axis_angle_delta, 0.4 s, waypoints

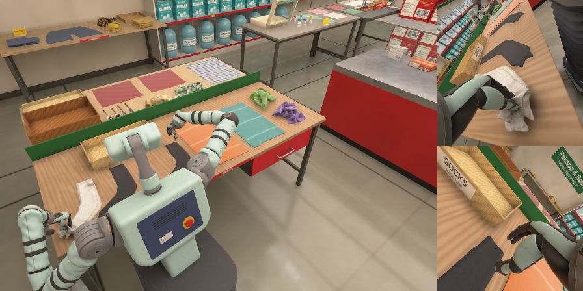R 602 -370 848, 0 0 -100, 100 0 0, 50, tips 13 8 105, 17 71 105, 4 71 106. L 408 310 789, -4 8 -100, -48 87 9, 0, tips 12 -35 106, 17 -47 107, 4 -47 106. Base. Camera -524 226 1814, 59 -50 -64, -65 -76 0

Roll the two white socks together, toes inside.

right position: 0.0 -0.1 -0.1; gripper: 5.0; thumb: 0.0 0.0 0.0; index: 0.0 -0.1 0.0; middle: 0.0 0.0 0.0
left position: 1.3 -2.4 1.5; rotation: 0.86 0.51 -0.01 7.0; thumb: 0.5 -3.8 -2.0; index: -0.1 2.5 -1.2; middle: 0.0 1.3 -0.6
base: 0.1 0.0 0.0
